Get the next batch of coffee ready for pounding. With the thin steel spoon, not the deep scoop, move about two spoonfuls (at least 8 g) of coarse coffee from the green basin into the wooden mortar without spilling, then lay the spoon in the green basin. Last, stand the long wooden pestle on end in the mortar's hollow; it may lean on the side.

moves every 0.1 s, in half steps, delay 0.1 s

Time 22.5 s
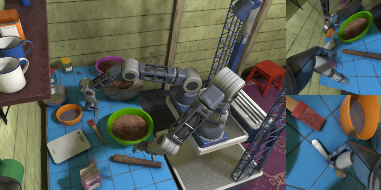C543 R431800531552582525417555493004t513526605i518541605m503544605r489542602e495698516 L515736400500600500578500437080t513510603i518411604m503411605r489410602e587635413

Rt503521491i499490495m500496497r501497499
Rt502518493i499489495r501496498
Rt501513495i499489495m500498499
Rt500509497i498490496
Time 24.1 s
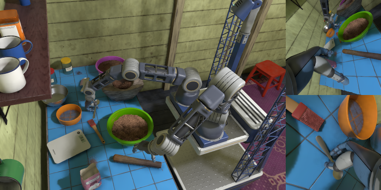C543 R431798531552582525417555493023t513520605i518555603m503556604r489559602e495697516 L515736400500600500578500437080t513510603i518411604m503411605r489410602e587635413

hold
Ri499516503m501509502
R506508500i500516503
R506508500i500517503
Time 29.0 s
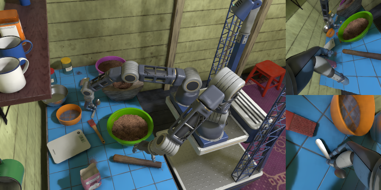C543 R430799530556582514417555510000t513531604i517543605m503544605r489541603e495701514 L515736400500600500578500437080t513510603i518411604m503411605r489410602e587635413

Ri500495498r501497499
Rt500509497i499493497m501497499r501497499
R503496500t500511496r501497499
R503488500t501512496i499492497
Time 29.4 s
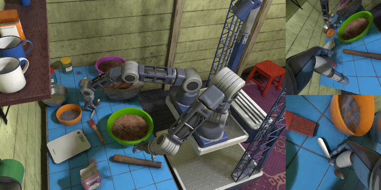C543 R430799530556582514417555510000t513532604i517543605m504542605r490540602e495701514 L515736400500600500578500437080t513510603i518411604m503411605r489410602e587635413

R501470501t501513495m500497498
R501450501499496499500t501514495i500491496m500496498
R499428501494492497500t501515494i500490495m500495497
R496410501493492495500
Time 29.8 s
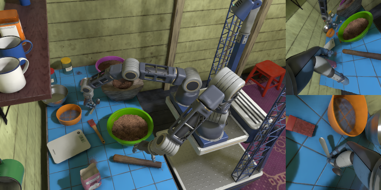C543 R430791530556581514417556508000t513534604i518543605m504543605r490538602e495696515 L515736400500600500578500437080t513510603i518411604m503411605r489410602e587635413

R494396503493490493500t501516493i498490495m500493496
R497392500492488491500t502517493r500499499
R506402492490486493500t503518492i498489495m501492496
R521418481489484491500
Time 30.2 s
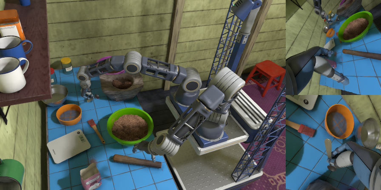C543 R429769530559579514420560498000t512534604i517542604m503543605r490537601e498687518 L515736400500600500578500437080t513510603i518411604m503411605r489410602e587635413

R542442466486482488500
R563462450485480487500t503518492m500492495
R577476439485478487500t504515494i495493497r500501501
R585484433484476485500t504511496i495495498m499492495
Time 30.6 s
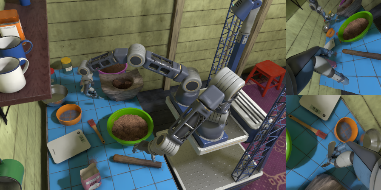C543 R439757521564576515427565481000t512535603i522540604m505544605r490537600e503674518 L515736400500600500578500437080t513510603i518411604m503411605r489410602e587635413

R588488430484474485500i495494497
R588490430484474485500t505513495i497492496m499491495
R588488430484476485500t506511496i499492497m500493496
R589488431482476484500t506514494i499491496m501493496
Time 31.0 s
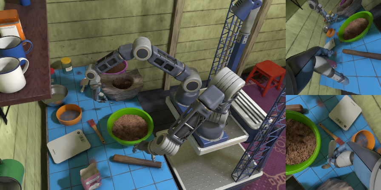C543 R457755506568571519440569460000t511535603i518542605m502541604r490538601e510662515 L515736400500600500578500437080t513510603i518411604m503411605r489410602e587635413

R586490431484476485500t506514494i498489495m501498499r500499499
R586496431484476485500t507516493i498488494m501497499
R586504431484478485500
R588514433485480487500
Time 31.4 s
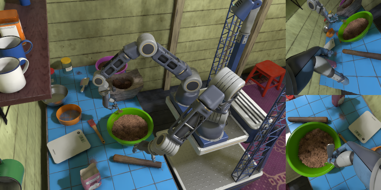C543 R475753491572566523456569442000t511536603i516543605m503540603r490537601e516655513 L515736400500600500578500437080t513510603i518411604m503411605r489410602e587635413

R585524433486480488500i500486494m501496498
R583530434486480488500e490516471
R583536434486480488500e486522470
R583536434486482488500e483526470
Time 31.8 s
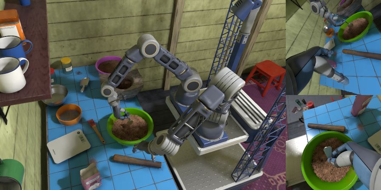C543 R493758477574562528472565430000t512537603i517543605m504540604r490537600e517654509 L515736400500600500578500437080t513510603i518411604m503411605r489410602e587635413

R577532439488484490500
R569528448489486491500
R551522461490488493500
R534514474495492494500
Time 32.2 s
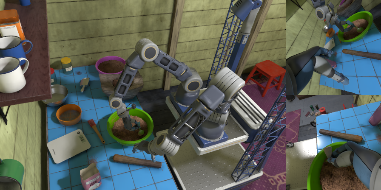C543 R509764465575558532486561422000t512537603i517543605m504540604r490537600e515657503 L515736400500600500578500437080t513510603i518411604m503411605r489410602e587635413

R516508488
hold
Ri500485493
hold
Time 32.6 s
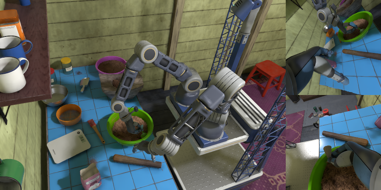C543 R511766462575558533489560421000t512537603i517543605m504540604r490537600e514658502 L515736400500600500578500437080t513510603i518411604m503411605r489410602e587635413

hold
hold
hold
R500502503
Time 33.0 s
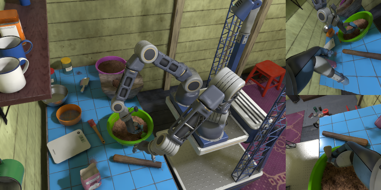C543 R511766462575558533488560421000t512537603i516543605m504539604r490537600e514658502 L515736400500600500578500437080t513510603i518411604m503411605r489410602e587635413

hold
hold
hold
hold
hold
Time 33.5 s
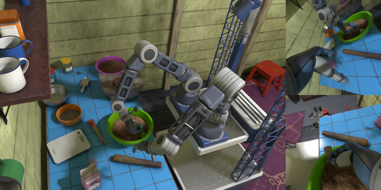C543 R511766462575558533488560421000t512537603i516543605m504540604r490537600e514658502 L515736400500600500578500437080t513510603i518411604m503411605r489410602e587635413

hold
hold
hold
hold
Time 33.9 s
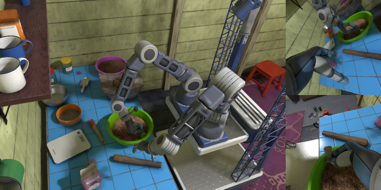C543 R511766462575558532488560421000t512537603i516543605m504540604r490537600e514658502 L515736400500600500578500437080t513510603i518411604m503411605r489410602e587635413

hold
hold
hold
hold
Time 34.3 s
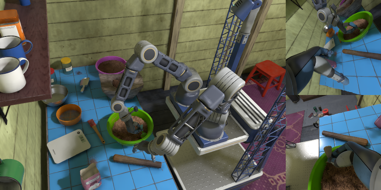C543 R511766462575558533488560421000t512537603i516543605m504540604r490537600e514658502 L515736400500600500578500437080t513510603i518411604m503411605r489410602e587635413

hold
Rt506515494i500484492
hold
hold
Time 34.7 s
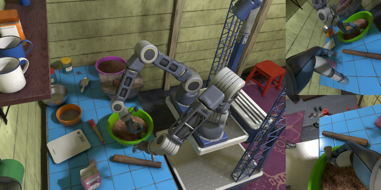C543 R511766462575558533488560421000t512536603i516543605m504539604r490537600e514658502 L515736400500600500578500437080t513510603i518411604m503411605r489410602e587635413

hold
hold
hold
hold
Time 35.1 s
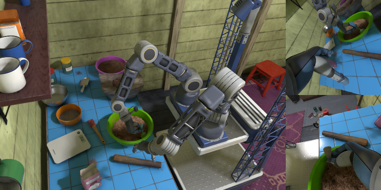C543 R511766462575558533488560421000t512536603i517542605m504539604r490537600e514658502 L515736400500600500578500437080t513510603i518411604m503411605r489410602e587635413

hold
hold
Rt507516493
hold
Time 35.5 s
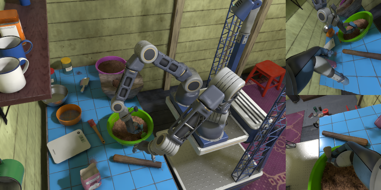C543 R511766462575558533488560421000t512536603i517542605m504539604r490537600e514658502 L515736400500600500578500437080t513510603i518411604m503411605r489410602e587635413

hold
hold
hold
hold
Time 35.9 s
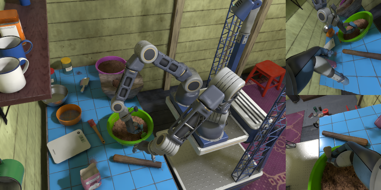C543 R511766462575558533488560421000t512536603i517542605m504539604r490537600e514658502 L515736400500600500578500437080t513510603i518411604m503411605r489410602e587635413

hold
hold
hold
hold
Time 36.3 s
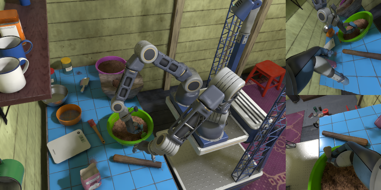C543 R511766462575558533488560421000t512536603i517542605m504539604r490537600e514658502 L515736400500600500578500437080t513510603i518411604m503411605r489410602e587635413

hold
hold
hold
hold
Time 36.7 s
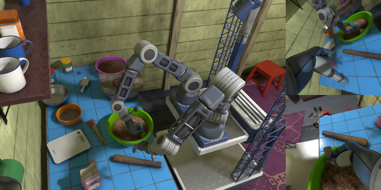C543 R511766462575558533488560421000t512536603i517542605m504539604r490537600e514658502 L515736400500600500578500437080t513510603i518411604m503411605r489410602e587635413

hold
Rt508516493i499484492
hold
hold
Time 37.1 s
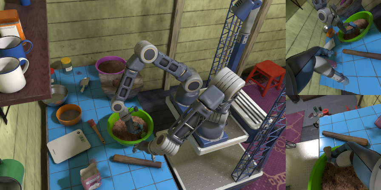C543 R511766462575558533488560421000t512536603i517542605m504539604r490537600e514658502 L515736400500600500578500437080t513510603i518411604m503411605r489410602e587635413

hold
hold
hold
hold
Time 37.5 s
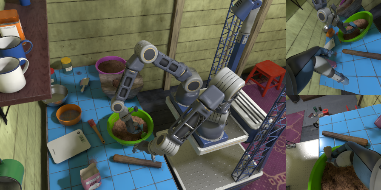C543 R511766462575558533488560421000t512536603i517542605m504539604r490537600e514658502 L515736400500600500578500437080t513510603i518411604m503411605r489410602e587635413

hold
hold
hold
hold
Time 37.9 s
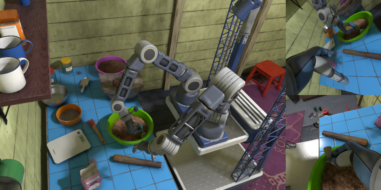C543 R511766462575558533488560421000t512536603i517542605m504539604r490537600e514658502 L515736400500600500578500437080t513510603i518411604m503411605r489410602e587635413

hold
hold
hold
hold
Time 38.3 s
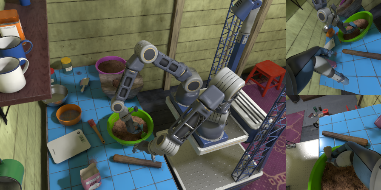C543 R511766462575558533488560421000t512536603i517542605m504539604r490537600e514658502 L515736400500600500578500437080t513510603i518411604m503411605r489410602e587635413

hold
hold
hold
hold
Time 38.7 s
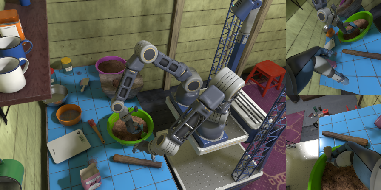C543 R511766462575558533488560421000t512536603i517542605m504539604r490537600e514658502 L515736400500600500578500437080t513510603i518411604m503411605r489410602e587635413

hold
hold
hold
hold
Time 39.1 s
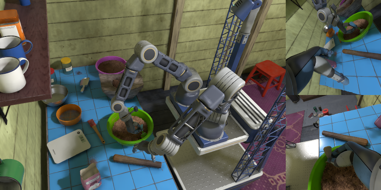C543 R511766462575558533488560421000t512536603i517542605m504539604r490537600e514658502 L515736400500600500578500437080t513510603i518411604m503411605r489410602e587635413

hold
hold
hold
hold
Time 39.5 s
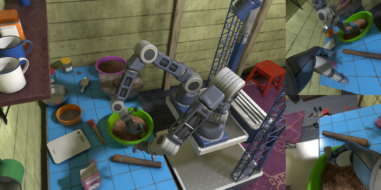C543 R511766462575558533488560421000t512536603i517542605m504539604r490537600e514658502 L515736400500600500578500437080t513510603i518411604m503411605r489410602e587635413

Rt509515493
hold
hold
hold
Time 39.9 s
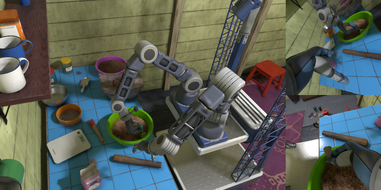C543 R511766462575558533488560421000t512536603i517542605m504539604r490537600e514658502 L515736400500600500578500437080t513510603i518411604m503411605r489410602e587635413

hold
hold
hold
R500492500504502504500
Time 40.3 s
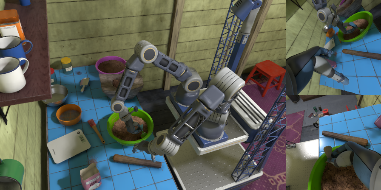C543 R511766462575558532488560421000t512536603i517542605m504539604r490537600e514658502 L515736400500600500578500437080t513510603i518411604m503411605r489410602e587635413

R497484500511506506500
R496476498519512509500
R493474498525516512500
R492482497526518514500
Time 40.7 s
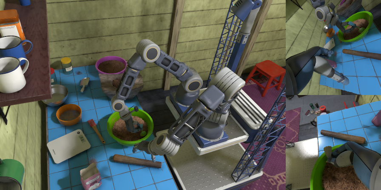C543 R510763462574558534482565426000t512536603i517542605m504539604r490537600e518655499 L515736400500600500578500437080t513510603i518411604m503411605r489410602e587635413

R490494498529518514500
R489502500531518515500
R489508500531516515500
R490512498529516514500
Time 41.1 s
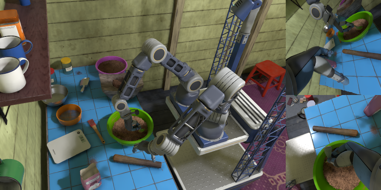C543 R508760462573558536466576445000t512536603i517542605m504539604r490537600e525651492 L515736400500600500578500437080t513510603i518411604m503411605r489410602e587635413

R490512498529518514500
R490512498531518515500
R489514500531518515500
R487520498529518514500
